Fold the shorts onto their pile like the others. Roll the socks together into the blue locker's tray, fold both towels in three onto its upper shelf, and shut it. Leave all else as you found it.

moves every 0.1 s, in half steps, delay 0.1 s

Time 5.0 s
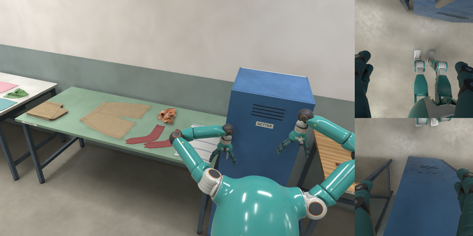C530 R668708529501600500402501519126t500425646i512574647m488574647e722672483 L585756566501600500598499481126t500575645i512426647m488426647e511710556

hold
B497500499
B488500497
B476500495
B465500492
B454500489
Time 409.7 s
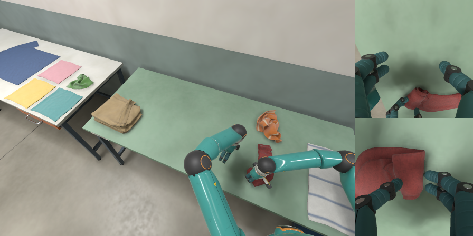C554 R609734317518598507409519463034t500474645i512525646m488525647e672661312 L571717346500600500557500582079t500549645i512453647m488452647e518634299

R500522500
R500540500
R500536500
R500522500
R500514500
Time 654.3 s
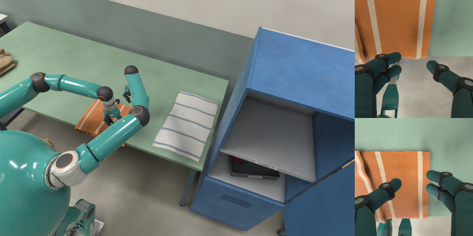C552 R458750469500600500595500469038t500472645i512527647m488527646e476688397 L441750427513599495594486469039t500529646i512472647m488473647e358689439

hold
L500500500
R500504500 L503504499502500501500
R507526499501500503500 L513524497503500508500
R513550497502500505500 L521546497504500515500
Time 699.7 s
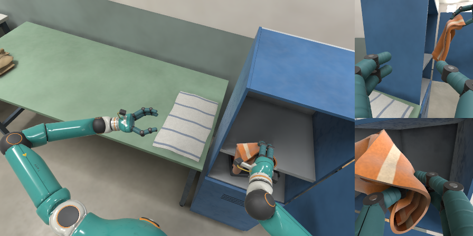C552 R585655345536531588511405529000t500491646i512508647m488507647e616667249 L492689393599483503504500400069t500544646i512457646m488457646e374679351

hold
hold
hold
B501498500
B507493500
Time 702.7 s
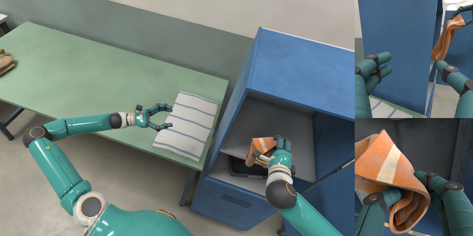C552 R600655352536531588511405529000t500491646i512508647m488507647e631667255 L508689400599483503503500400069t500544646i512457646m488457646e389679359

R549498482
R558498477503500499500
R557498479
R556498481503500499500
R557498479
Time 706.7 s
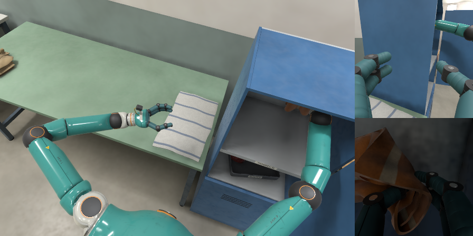C552 R670655432539504592501400503000t500491645i512508647m488508647e618669311 L508689400599483503503500400069t500544646i512457646m488457646e389679358

hold
hold
R501498498t500530481
hold
hold
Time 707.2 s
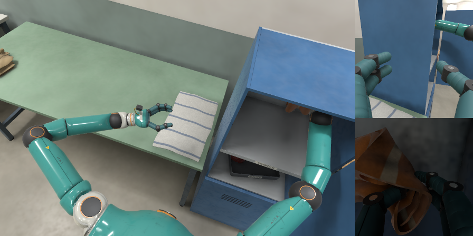C552 R670654432539504592501400503000t500491645i512508647m488508647e618669311 L508689400599483503503500400069t500544646i512457646m488457646e389679359

hold
hold
hold
hold
hold
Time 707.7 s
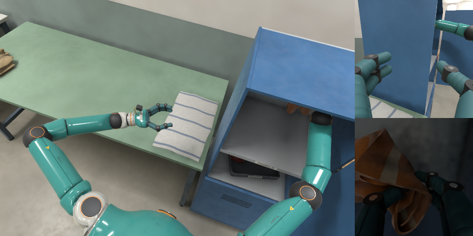C552 R670654432539504592501400503000t500491645i512508647m488508647e618669311 L508689400599483503503500400069t500544646i512457646m488457646e389679359

hold
hold
hold
hold
hold
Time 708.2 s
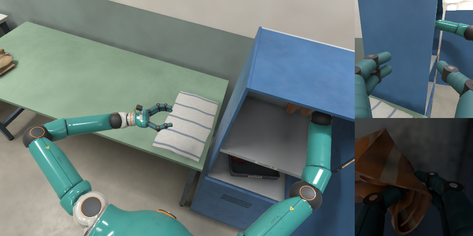C552 R670654432539504592501400503000t500491645i512508647m488508647e618669311 L508689400599483503503500400069t500544646i512457646m488457646e389679359

hold
hold
hold
hold
hold
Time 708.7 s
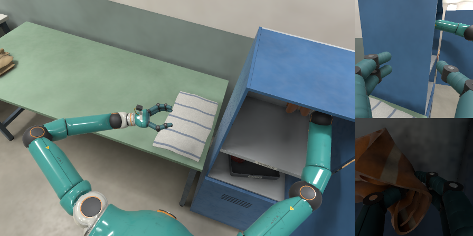C552 R670654432539504592501400503000t500491645i512508647m488508647e618669311 L508689400599483503503500400069t500544646i512457646m488457646e389679359

hold
hold
hold
hold
hold
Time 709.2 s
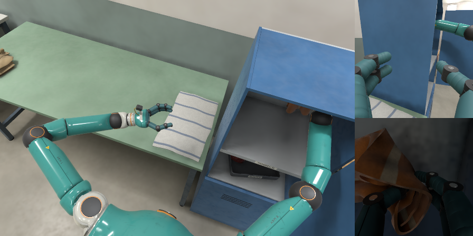C552 R670654432539504592501400503000t500491645i512508647m488508647e618669311 L508689400599483503503500400069t500544646i512457646m488457646e389679359

hold
hold
hold
R502518501
R501536498
R497540492497500501500
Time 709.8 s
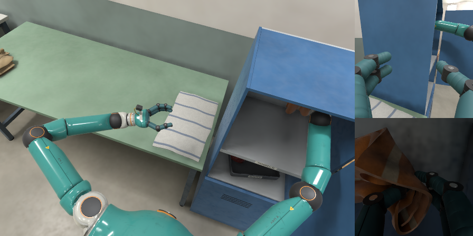C552 R670658432539504592501400503000t500491645i512508647m488508647e619669310 L508689400599483503503500400069t500544646i512457646m488457646e389679359

R493532483496500503500
R491528478495500502500
R490528479495500502500
R490528479494500504500
R490530479494500504500
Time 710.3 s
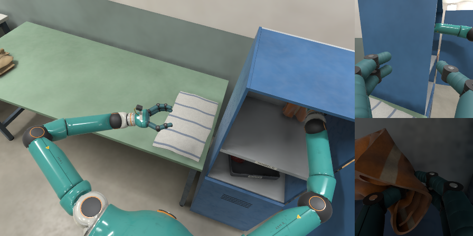C552 R668667426539509592503400508000t500491645i512508647m488508647e625670301 L508689400599483503503500400069t500544646i512457646m488457646e389679358

R488530474494500504500
R486530471492500503500
R486532469491500505500
R486534469491500505500
R486532469491500505500
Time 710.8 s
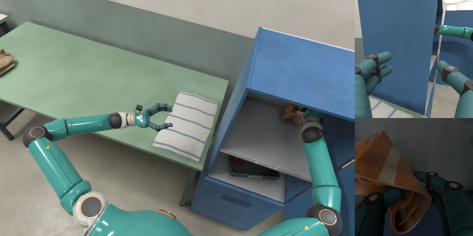C552 R664675418539517591506401515000t500491645i512508647m488508647e629671292 L508689400599483503503500400069t500544646i512457646m488457646e389679359

R486530469491498505500
R486532469491498505500
R486532469491500505500
R486532471491500505500
R486532471492500503500
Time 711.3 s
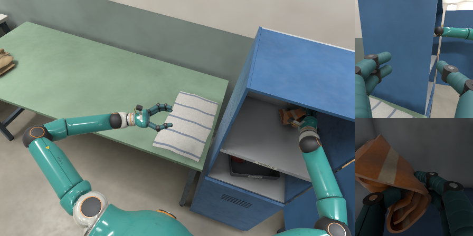C552 R660685409537526589510403524000t500491645i512508647m488508647e632672283 L508689400599483503503500400069t500544646i512457646m488457646e389679359

R488532470492500503500
R486532469491500505500
R485534466489500504500
R485534463489500504500
R485534463491500505500
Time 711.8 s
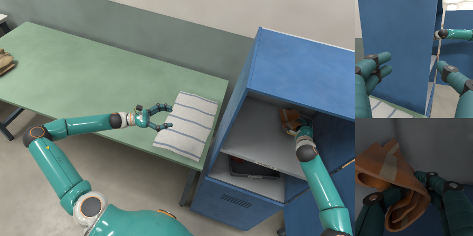C552 R656694399537534586513406532000t500491645i512508647m488507647e633673275 L508689400599483503503500400069t500544646i512457646m488457646e389679359

R485536463491500505500
R485536463491500505500
R483534463491500505500
R483534463491500505500
R485534463491498505500
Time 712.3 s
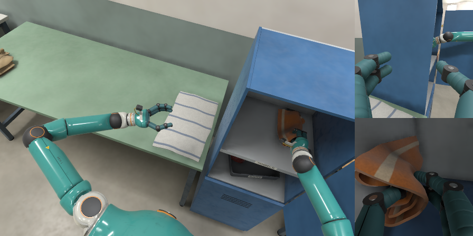C552 R652704389535542584517409539000t500491646i512508646m488507647e634674266 L508689400599483503503500400069t500544646i512457646m488457646e389679359

R485536463491498505500
R485534466491500505500
R490520479
hold
hold
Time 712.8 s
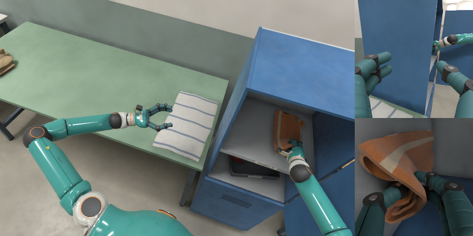C552 R650709383534547582518412543000t500491646i512508646m488507647e634675261 L508689400599483503503500400069t500544646i512457646m488457646e389679359

hold
hold
R498504490497500501500
R494510481
R494512477497498501500
R494512477
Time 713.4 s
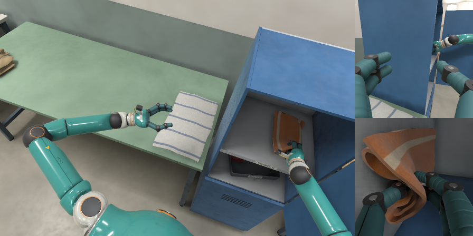C552 R649711380533548581518412544000t500491646i512508646m488507647e634675258 L508689400599483503503500400069t500544646i512457646m488457646e389679359

R494512477497500501500
R493512479497500501500
R493512479497498501500
R493512479
R495508487
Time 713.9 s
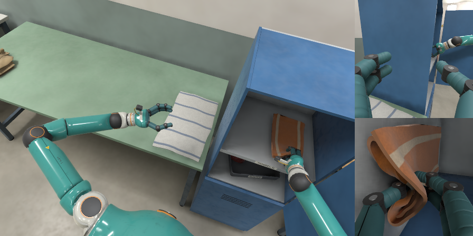C552 R647714374532550581518413546000t500491646i512508646m488507647e633676253 L508689400599483503503500400069t500544646i512457646m488457646e389679359

R499502497499500502500
hold
R500500500
hold
Ri500477488m500476487
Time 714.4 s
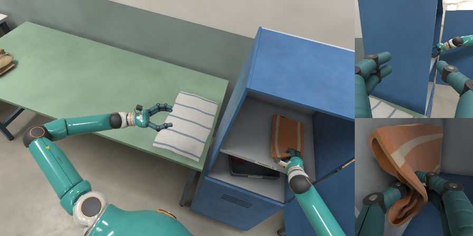C552 R647714373532550580519413546000t500491646i512508646m488507647e633676252 L508689400599483503503500400069t500544646i512457646m488457646e389679359

Rt500520488i500486492m500485492
Rt500500497i500503498m500503498
Rt500486500i500515500m500516500
Rt500483500i500517500m500517500
Rt500483501i500516501m500517501
Rt500493500i500507500m500507500
Ri500501500m500501500
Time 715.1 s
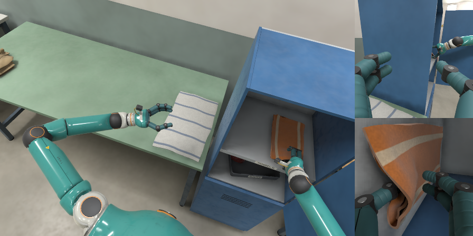C552 R647714373532550580519413546034t500474645i512525646m488525647e633676252 L508689400599483503503500400069t500544646i512457646m488457646e389679359

hold
hold
R496502489
R491502478
R490502471
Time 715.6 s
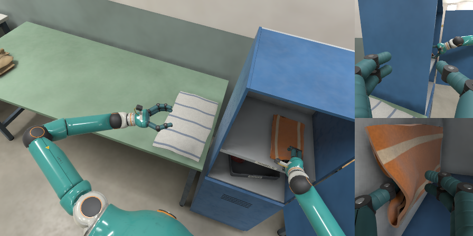C552 R645714370532550580519414547033t500474645i512525646m488525646e633676250 L508689400599483503503500400069t500544646i512457646m488457646e389679359

R490502471t500500501e495510469
R489502472
R488502474
R491502473
R491502473
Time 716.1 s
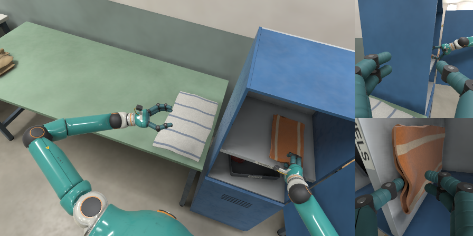C552 R643715363532550580519413546032t500476646i512525646m488525646e631678242 L508689400599483503503500400069t500544646i512457646m488457646e389679358

R489500472t500497500
R488500470
R478494467498500499500
R468488462
R462484459497500501500t500500501e485514462
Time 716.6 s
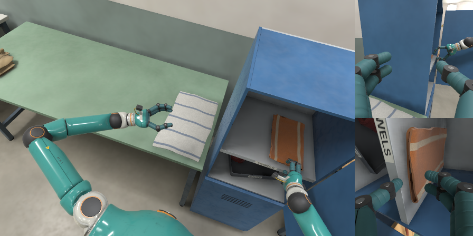C552 R638713355532550580519414547034t500473645i512525646m488525646e628679234 L508689400599483503503500400069t500544646i512457646m488457646e389679359

R462484459t500501500e485516466
R462484459e483512463
R464484460497498501500e482510464
R476490472
R488494488499500502500
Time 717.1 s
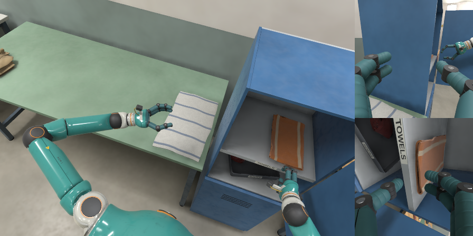C552 R629709344532552579519415549033t500474646i512525646m488525646e624683225 L508689400599483503503500400069t500544646i512457646m488457646e389679359

R494498495
R495496491e498514495
R502494487500502500500e504546496
R502496487e511574505
R492500494e515586519
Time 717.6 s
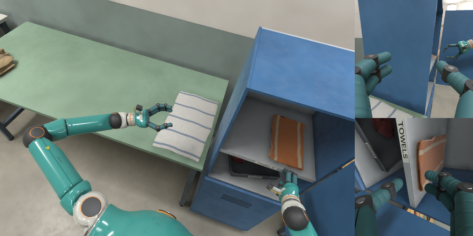C552 R628708341533552579520415548033t500474646i512525646m488525646e625692224 L508689400599483503503500400069t500544646i512457646m488457646e389679358

R485500499497498501500e514578527
R489500499e510560525
R495498497e505544518
R495498497500498500500e501538516
R496498498e500526513
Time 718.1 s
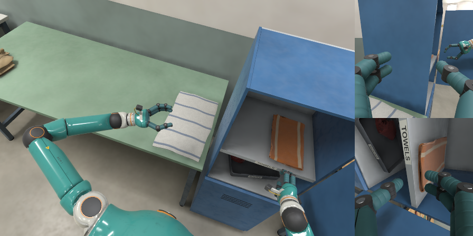C552 R625708341531553579519415549033t500474646i512525646m488525646e627708230 L508689400599483503503500400069t500544646i512457646m488457646e389679358

hold
hold
hold
R500500500
B500503499
B500507498
